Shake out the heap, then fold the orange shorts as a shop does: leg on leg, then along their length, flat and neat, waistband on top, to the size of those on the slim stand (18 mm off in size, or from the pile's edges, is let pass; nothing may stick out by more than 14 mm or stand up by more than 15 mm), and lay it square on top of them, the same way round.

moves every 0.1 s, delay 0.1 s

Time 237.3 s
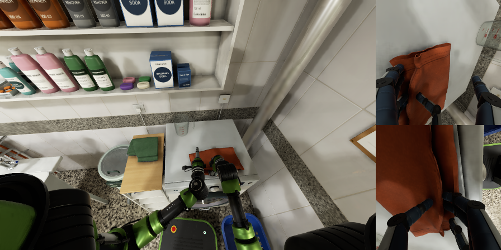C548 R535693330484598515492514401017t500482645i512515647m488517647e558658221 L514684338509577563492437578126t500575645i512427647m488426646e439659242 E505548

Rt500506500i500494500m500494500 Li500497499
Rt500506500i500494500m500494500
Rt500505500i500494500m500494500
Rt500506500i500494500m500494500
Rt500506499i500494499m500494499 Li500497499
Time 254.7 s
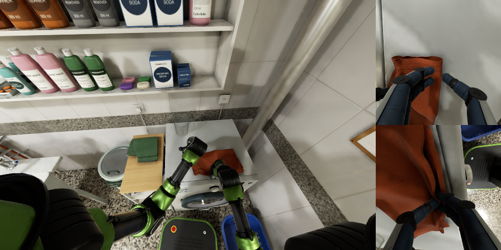C548 R536692323484598515492514401000t500493645i512504647m488503646e560657214 L506682350502600507476494597013t500516645i512485647m488485647e460656264 E505548

hold
L498509507
L497518514
L497526515
L497527510
L499524504
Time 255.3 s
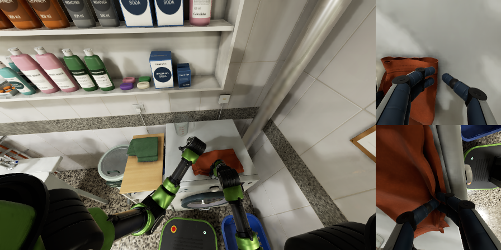C548 R536692323484598515492514401000t500493645i512504647m488503646e560657214 L505687353502600506476494597013t500516645i512485647m488485647e460656265 E505548

L499520500
L499513499
hold
L499493499
L503481500
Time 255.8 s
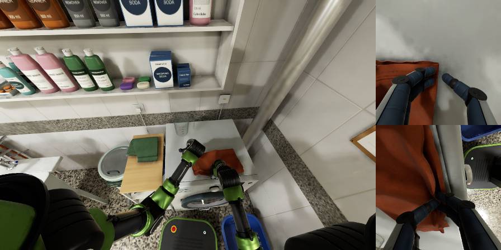C548 R536692323484598515492514401000t500493645i512504647m488503646e560657214 L505694354502600506476494597013t500516645i512485647m488485646e459657265 E505548

L522477505
L541482510
L540496510
L527509506
L512517502
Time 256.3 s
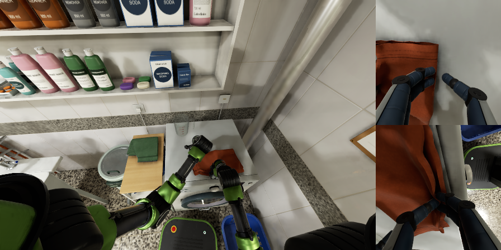C548 R536692323484598515492514401000t500493645i512504647m488503646e560657214 L515688357502600507476494597013t500516645i512485647m488485647e465654270 E505548

L503518500
L500513499
L499506499
L499492499
L503481500
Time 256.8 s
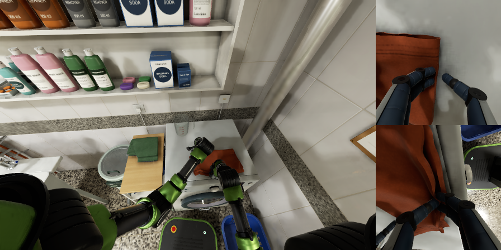C548 R536692323484598515492514401000t500493645i512504647m488503646e560657214 L517694357502600507476494597013t500516645i512485646m488486646e466654271 E505548

L522477505
L540482509
L540496509
L527510505
L512517501
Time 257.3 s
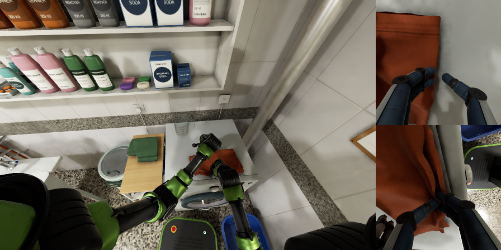C548 R535692323484598515492514401000t500493645i512504647m488503646e559657214 L527689360502600506476494597013t500516645i512485646m488485646e473650276 E505548

L503518500
L499512500
L498506499
L499492499
L503481500
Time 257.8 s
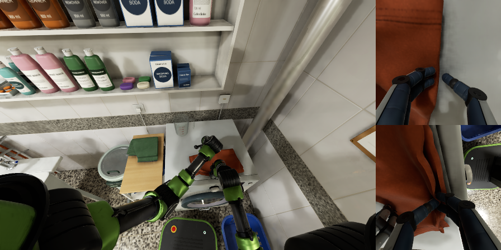C548 R536692323484598515492514401000t500493645i512504647m488503646e560657214 L528693360502600506476494597013t500516645i512485646m488485646e473650276 E505548

L523477505
L541482510
L541496509
L527510506
L511517502
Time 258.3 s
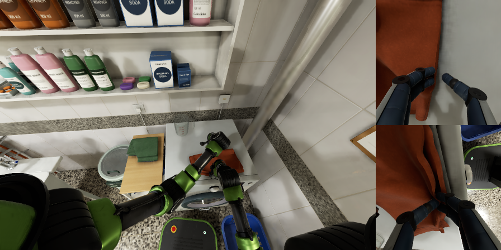C548 R536692323484598515492514401000t500493645i512504647m488503646e560657214 L538688363502600507476494597013t500516645i512485646m488485646e480645281 E505548

L502518499
L500512499
L499506499
L499493499
L499480499
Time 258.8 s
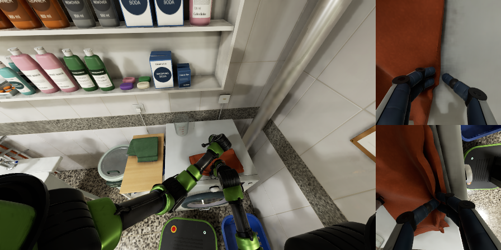C548 R536692323484598516492514401000t500493645i512504647m488503646e560657214 L540694363502600507476494597013t500516645i512486646m488486646e482644282 E505548

L499471499
L499468499
L499475499
hold
hold
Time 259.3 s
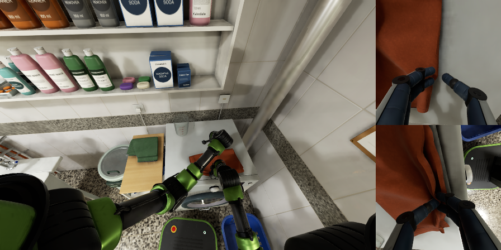C548 R536692323484598515492514401000t500493645i512504647m488503646e560657214 L540684363502600507476494597013t500516645i512486646m488486646e482644282 E505548

hold
hold
hold
L491484497
L482469495
L475456494
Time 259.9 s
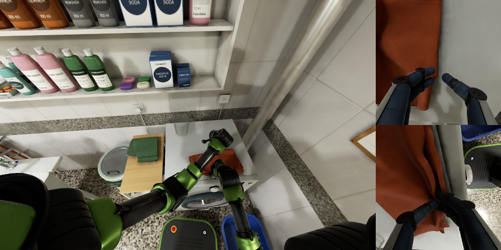C548 R535692323484598515492514401000t500493645i512504647m488503646e559657214 L539682363502600507476494597013t500516645i512486646m488486646e482644282 E505548

L470453492
L461459489502499499500
L451468485504498498500
L443475482506497496500
L439478480507497496500
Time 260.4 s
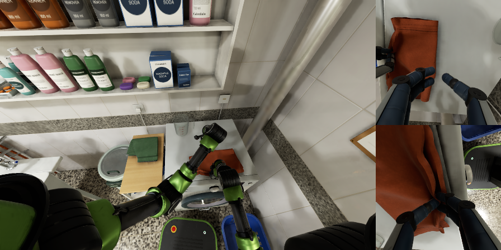C548 R535692323484597515492514401000t500493645i512504647m488503646e559657214 L523666358504599510474491596013t500516645i512486646m488486646e473649277 E505548

L438479479507497496500
L438480479507497496500
L439481479507497496500
L439481479507496496500
L439480479507496496500
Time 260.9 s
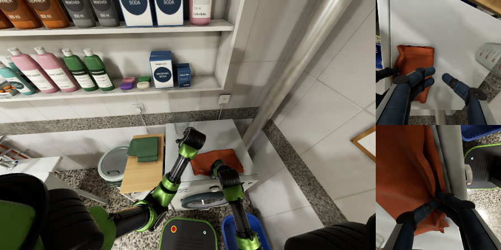C548 R536692323484598515492514401000t500493645i512504647m488503646e560657214 L503659352510598519470484594013t500516645i512486646m488486646e462655268 E505548

L439482479507497497500
L442489477505498498500
L444498475
L447505473
L448509472
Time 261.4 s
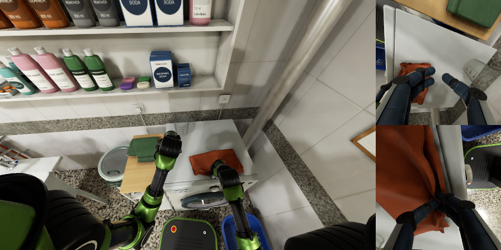C548 R536692323484598515492514401000t500493645i512504647m488503646e560657214 L478654343513596527467479592013t500516645i512486646m488486646e448659252 E505548

L448510472
L450510473499499501500
L463507480
hold
hold
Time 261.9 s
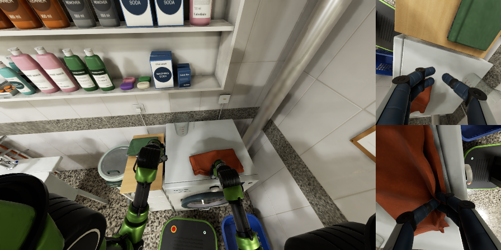C548 R536692324484598515492514401000t500493645i512504647m488503646e560657214 L462658334512596526466479592013t500516645i512486646m488486646e443659237 E505548

hold
hold
Ri500473484
Rt500520487i500484490m500487492
Rt500498497i500505497m500507499
Rt500482501i500516499m500521501
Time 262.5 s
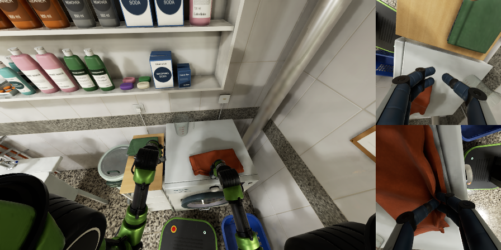C548 R536692323484598515492514401000t500493645i512504647m488503646e560657214 L461658334511596526466479592013t500516645i512486646m488486646e442659236 E505548

Rt500478501i500523500m500521501
Rt500480502i500521501m500520501
Rt500491500i500511500m500509500
Rt500498500i500503500
Rt500501500
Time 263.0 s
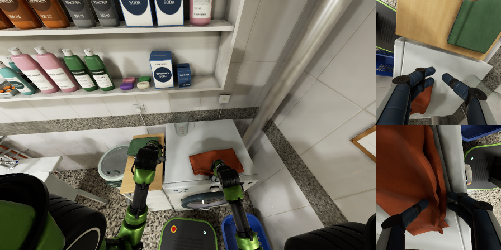C548 R536692323484598515492514401037t500472645i512526646m488526646e560657214 L461658334511596526466479592013t500516645i512486646m488486646e442659236 E505548

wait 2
R500500499497501498500
R500499500495501496500
R500499500492501495500
R500499500491501494500
R499499499490501494500
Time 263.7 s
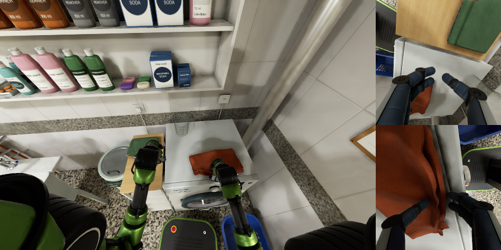C548 R536692323488599510491509401037t500473645i512526646m488526646e560657217 L461658334511596526466479592013t500516645i512486646m488486646e442659236 E505548

R499499497490501493500
R499500494492500495500
R500501491
R500502488
R500503486
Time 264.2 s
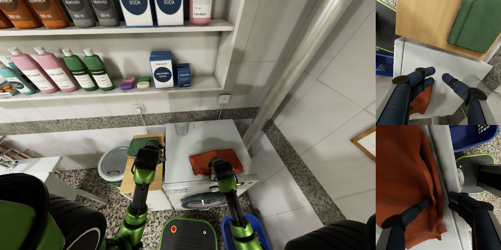C548 R536693322495600500491499400037t500473645i512526646m488526646e559659223 L461658334511596526466479592013t500516645i512486646m488486646e443659236 E505548

R500503485
R499503486
R499503488
R499501491
R499491494
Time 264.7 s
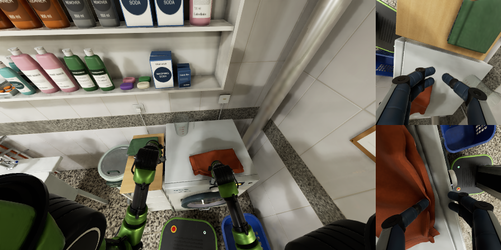C548 R536694317495600500491499400037t500473645i512526646m488526646e561658219 L461658334511596526466479592013t500516645i512486646m488486646e442659236 E505548

R499478498
R496468505
R492461513
R488457519
R486456520
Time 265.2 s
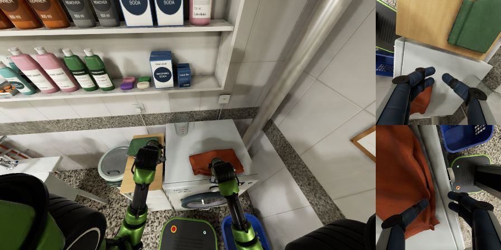C548 R534683319495600500491499400037t500473645i512526646m488526646e559659225 L461658334511596526466479592013t500516645i512486646m488486646e442659236 E505548

R488466515
hold
hold
hold
hold
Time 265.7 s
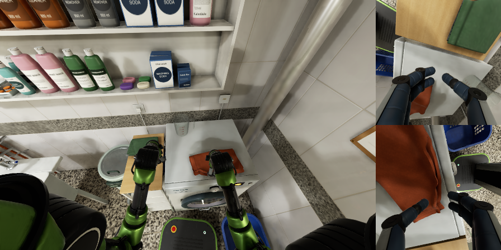C548 R531675323495600499491499400037t500473645i512526646m488526646e557659233 L461658334511596526466479592013t500516645i512486646m488486646e443659236 E505548

hold
R496511513503500499500
R491522525506500497500
R483532532
R479535530
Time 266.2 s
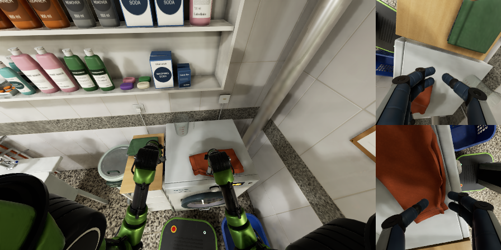C548 R529680329497600503491503400037t500473645i512526646m488526646e556660235 L461658334511596526466479592013t500516645i512486646m488486646e442659236 E505548

R482532520
R488528509
R495523499
R499520494
R500516492
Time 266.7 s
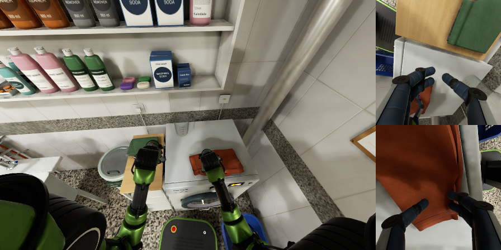C548 R524691333498600504491504400037t500473645i512526646m488526646e556660236 L461658334511596526466479592013t500516645i512486646m488486646e443659236 E505548

R501512494
R501508495
R500504497
R499493499
R495482502
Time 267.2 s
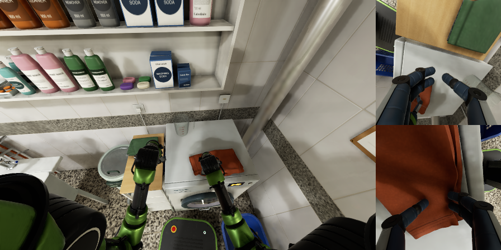C548 R524694332497600505491504400037t500473645i512526646m488526646e557660234 L461658334511596526466479592013t500516645i512486646m488486646e443659236 E505548

R486476506
R476477509
R471485509
R471495507
R479505502
